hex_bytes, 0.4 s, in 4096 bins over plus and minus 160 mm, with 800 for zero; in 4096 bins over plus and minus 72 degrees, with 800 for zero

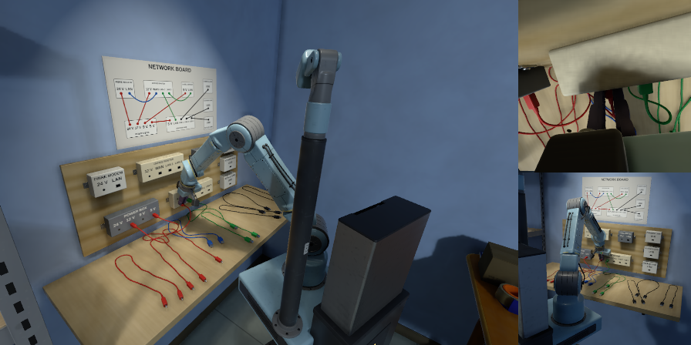R -319 519 936, -36 91 19, 56 5 82, 10. Base. Camera 1496, 2 36 93, 100 -6 0

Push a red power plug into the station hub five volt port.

7E18007F3800800800FFF800800800
